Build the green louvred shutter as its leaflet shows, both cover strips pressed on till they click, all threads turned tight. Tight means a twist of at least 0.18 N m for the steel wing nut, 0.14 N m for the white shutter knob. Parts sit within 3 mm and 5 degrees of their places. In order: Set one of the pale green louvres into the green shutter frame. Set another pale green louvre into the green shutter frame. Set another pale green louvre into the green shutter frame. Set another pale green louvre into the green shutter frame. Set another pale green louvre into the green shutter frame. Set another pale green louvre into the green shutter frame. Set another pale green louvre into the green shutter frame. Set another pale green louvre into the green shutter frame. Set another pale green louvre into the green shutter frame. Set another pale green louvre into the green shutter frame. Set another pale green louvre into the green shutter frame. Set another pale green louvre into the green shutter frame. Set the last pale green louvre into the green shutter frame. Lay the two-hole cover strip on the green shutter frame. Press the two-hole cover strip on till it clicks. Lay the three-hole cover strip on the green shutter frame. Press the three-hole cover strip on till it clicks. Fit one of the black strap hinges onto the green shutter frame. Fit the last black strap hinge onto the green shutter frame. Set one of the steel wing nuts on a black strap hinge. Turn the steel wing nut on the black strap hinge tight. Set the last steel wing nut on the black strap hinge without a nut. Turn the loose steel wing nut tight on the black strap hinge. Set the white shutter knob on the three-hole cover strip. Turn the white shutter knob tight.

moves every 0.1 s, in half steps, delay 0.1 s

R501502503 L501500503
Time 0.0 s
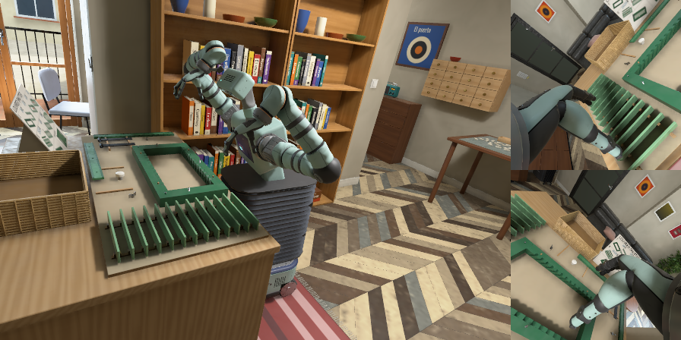C524 R446561556500600500410500457080t513490603i518589604m503590605e435544628 L504581478500600500590500543081t513510603i518411604m503410605e578590481

R502496504 L502496504
R506486506499500502500e518468513 L504486505499500502500e502478501
R508472507e529446522 L506472506e509462505
R509458508e532438521 L508460507e512446507
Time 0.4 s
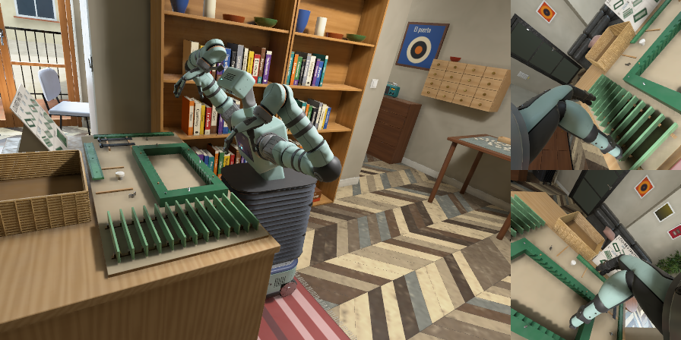C524 R447557556499600500410499457080t513490603i518589604m503590605e439537631 L504577478499600500590501543081t513510603i518411604m503410605e579586482

R506456506e531438518 L506454506e506442506
R501452503e532436516 L502450504499500502500e504438505
R499454502e526442511 L499454502e505440503
R499460502499500502500e520446509 L499460502e507442504
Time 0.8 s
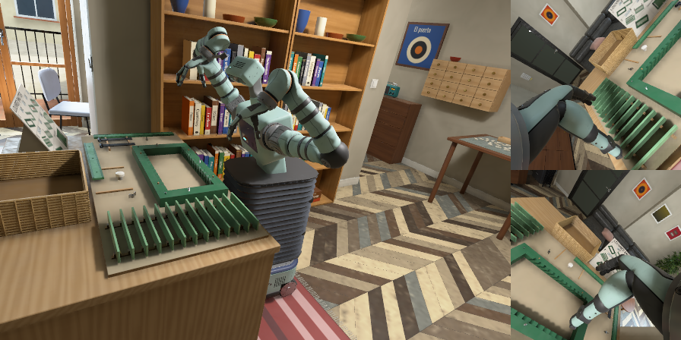C524 R448545556499600500410499457080t513490603i518589604m503590605e446523635 L505566478499600500590501543081t513510603i518411604m503410605e581573484

R500462504e520446509 L501460503e509440505
R501460505e521448508 L501460503e508440507
R501460503e520452505 L501460503e504444505
R499464502e519454504 L501464503e504448505
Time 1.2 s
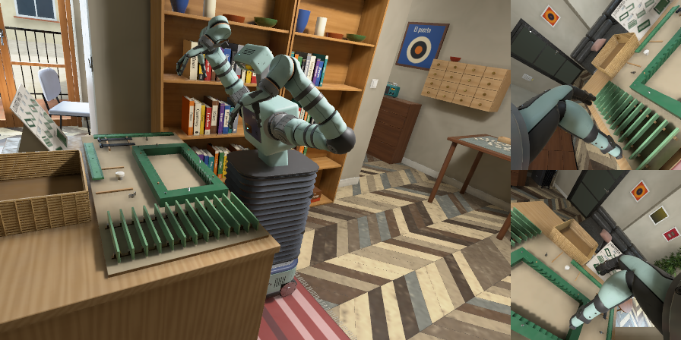C524 R448536556499600500410499457080t513490603i518589604m503590605e450512637 L505557478499600500590501543081t513510603i518411604m503410605e584561485

R499466502e519454504 L499464502e504448505
R499466502e519454504 L501464503500500500500e502448504
R500466504e517454503 L500464504e502448504
R500466504e515456502 L500464504e504446505
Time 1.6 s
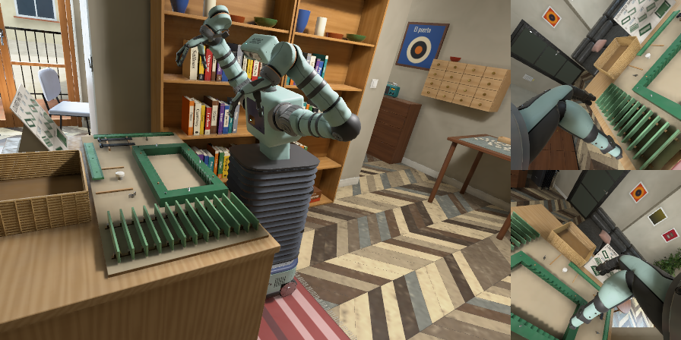C524 R447529556499600500410499457080t513490603i518589604m503590605e453504638 L505549478499600500590501543081t513510603i518411604m503410605e585553486

R498466503498500499500e515456502 L501464503e504446505
R498466503e518454501 L499464502e502448504
R499464502e519454500 L499464502500500500500e501446503
R499468502500500500500e517456498 L499468502e502448504
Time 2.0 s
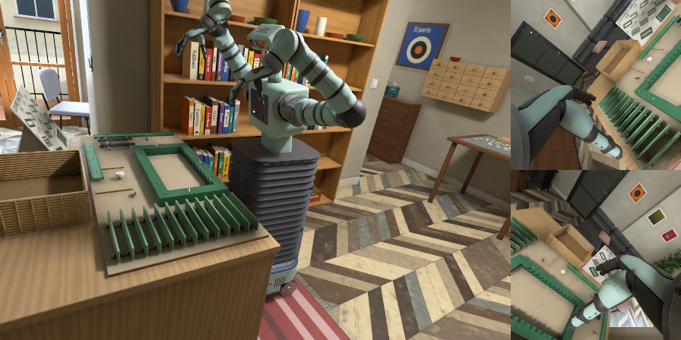C524 R447519556499600499410499457080t513490603i518589604m503590605e457492640 L505540478499600500590501543081t513510603i518411604m503410605e587539487

R497478501501500498500e513460498 L499476502500500500500e505454503
R497490501e508474498 L499488502
R498500503e505488499 L498498503
L498502503
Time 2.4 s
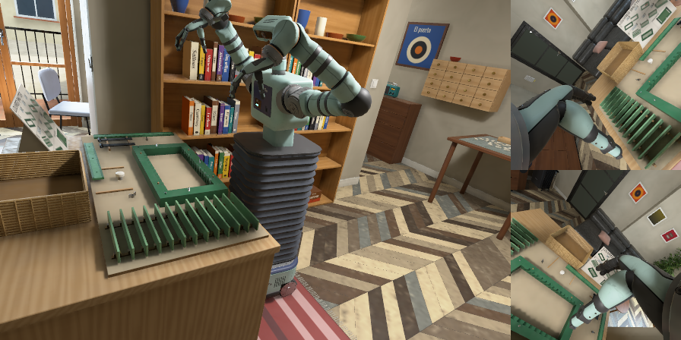C524 R446516556500600500410500457080t513490603i518589604m503590605e458486640 L504537478500600500590500543081t513510603i518411604m503410605e588533488

hold
hold
hold
R504498505 B500499497
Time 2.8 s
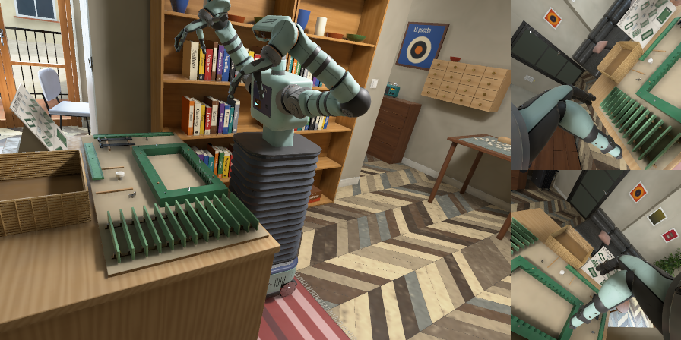C524 R446516556500600500410500457080t513490603i518589604m503590605e458486640 L504537478500600500590500543081t513510603i518411604m503410605e588533487

B501493486
B503483470
L494498510 B505475455
B505469443
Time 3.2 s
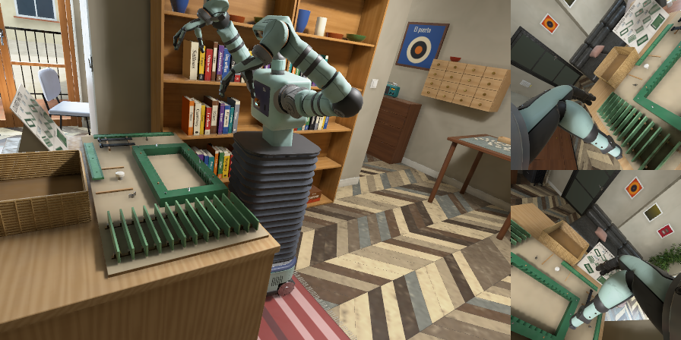C524 R438516568500600501406500465080t513490603i518589604m503590605e457486653 L490537486499600501594501535081t513510603i518411604m503410605e573533489

B505466437
B506466438
L511500498500500500500 B505470444
B504476455
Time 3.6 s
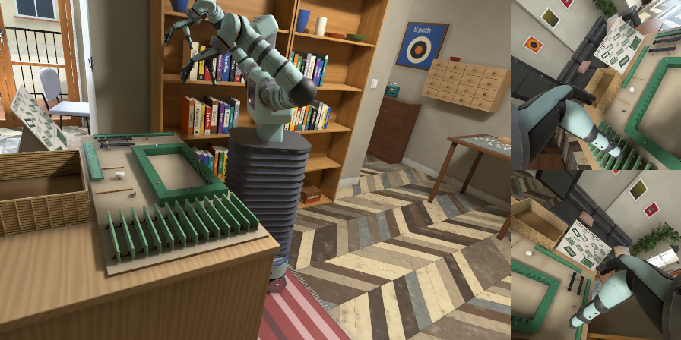C524 R422516604500600500402500483080t513490603i518589604m503590605e458486680 L457537513500600500599500517081t513510603i518411604m503410605e542533498

B503484470
hold
hold
hold
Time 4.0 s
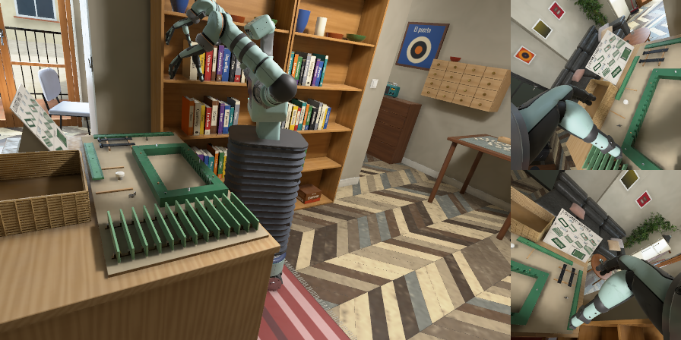C524 R420516613500600500401500488080t513490603i518589604m503590605e459486688 L450537520500600500599500512081t513510603i518411604m503410605e533533502

hold
hold
hold
hold
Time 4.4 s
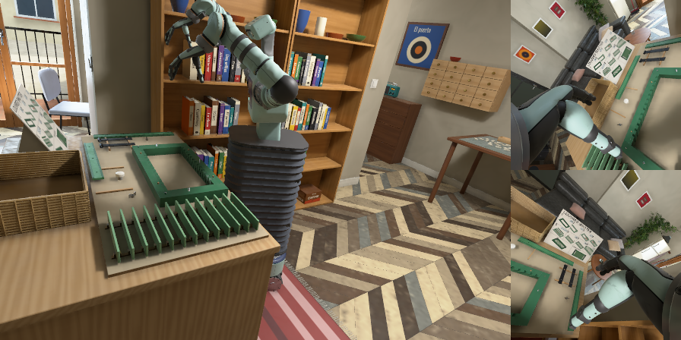C524 R420516612500600500401500488080t513490603i518589604m503590605e459486688 L450537519500600500599500512081t513510603i518411604m503410605e533533502

hold
hold
E502501
E519511
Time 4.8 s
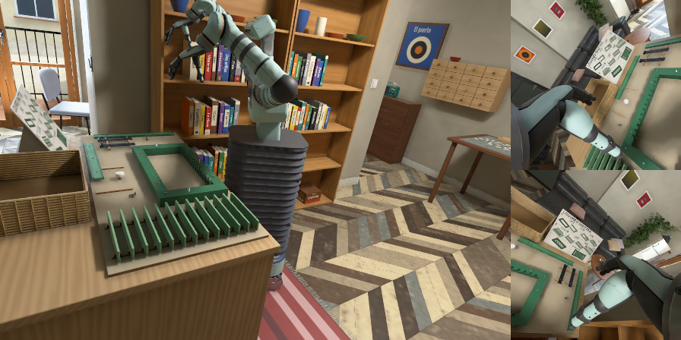C524 R421516611500600500401500488080t513490603i518589604m503590605e459486687 L451537519500600500599500512081t513510603i518411604m503410605e533533502

E547529
E575545
E587553
E577546
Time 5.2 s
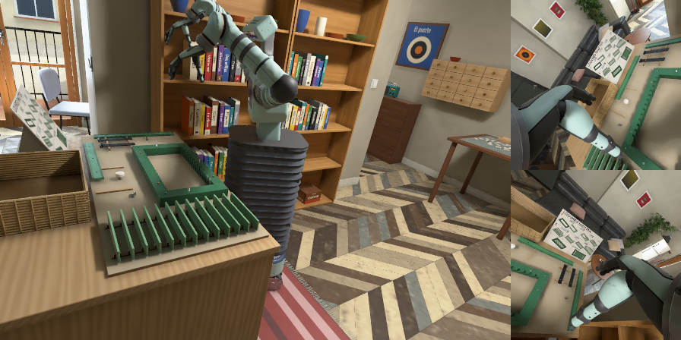C524 R420516612500600500401500488080t513490603i518589604m503590605e459486688 L450537519500600500599500512081t513510603i518411604m503410605e533533502

E549529
hold
R502502504
hold
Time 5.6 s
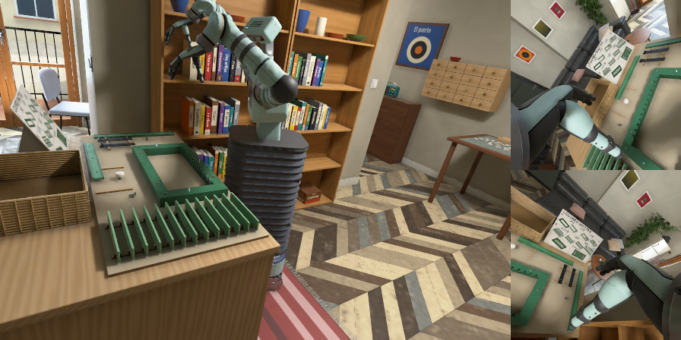C524 R420516611500600500401500488080t513490603i518589604m503590605e459486687 L451537519500600500599500512081t513510603i518411604m503410605e533533502

hold
hold
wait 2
R504504501498500499500
R506510495495496494500
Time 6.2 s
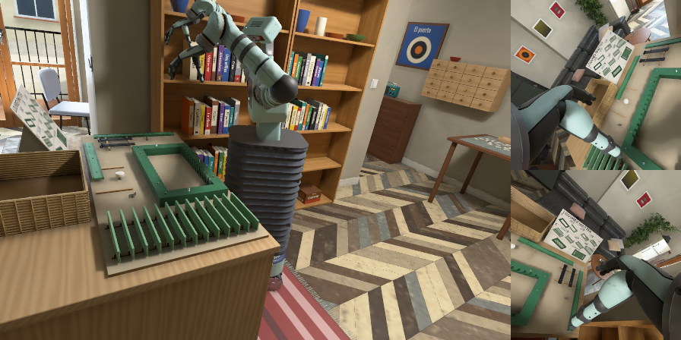C524 R421516611501600500401500488080t513490603i518589604m503590605e459486687 L451537519500600500599500512081t513510603i518411604m503410605e533533502

R509516484490494487500e491508496
R514524475484492481500e489510494
R521528466478490476500e482516497
R528528456471488468500e477522498
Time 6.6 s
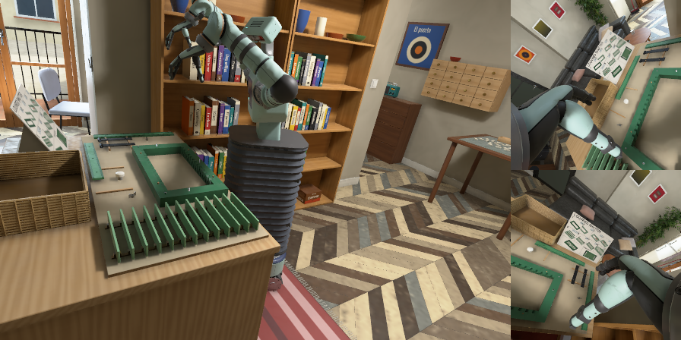C524 R424521605515598489403512481080t513490603i518589604m503590605e456489687 L451537519500600500599500512081t513510603i518411604m503410605e533533502

R534526448464488461500e472528497
R540520443458490453500e468534499
R541508438451494446500e466538499
R541492436444498438500e463544500
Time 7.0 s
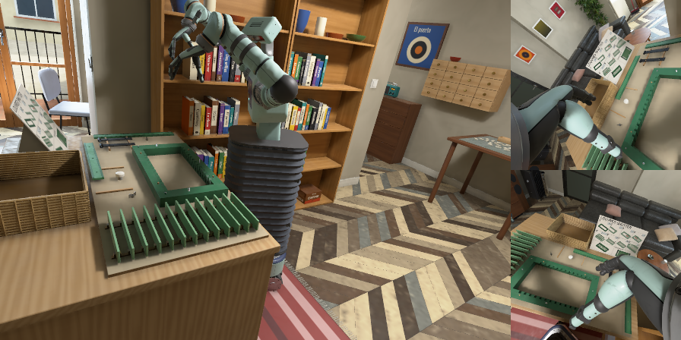C524 R433524591548580463413537466080t513490603i518589604m503590605e449496687 L451537519500600500599500512081t513510603i518411604m503410605e533533502

R535472436438504429500e462552504
R518452443434512421500e461558506
R493434452431520411500e461564506
R461424468432528404500e461570508
